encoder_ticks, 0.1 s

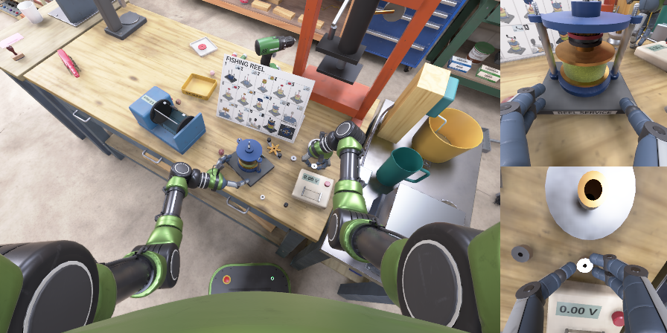R joints 15 16 70 38 -91 83, 553 -281 924, -1 -3 -100, -15 -99 3, 20, tips 0 -19 145, 12 17 146, -12 19 146. L joints 3 5 66 66 -89 -6, 532 42 934, 57 -69 -45, -79 -61 -7, 110, tips 0 63 146, 12 -63 147, -12 -64 147. Torso joints 816. Base. Camera 94 -2 1802, 46 -1 -89, -2 -100 0
2217,2231,2850,2478,1010,2992,20,0,-19,145,12,17,146,-12,19,146,2079,2104,2796,2799,1037,1982,110,0,63,146,12,-63,147,-12,-64,147,816,0,0,2048

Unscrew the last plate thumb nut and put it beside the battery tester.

2204,2222,2936,2482,956,3050,39,0,-29,145,12,28,146,-12,28,146,2074,2105,2785,2785,1049,1978,110,0,64,146,12,-63,147,-12,-63,148,815,0,0,2048
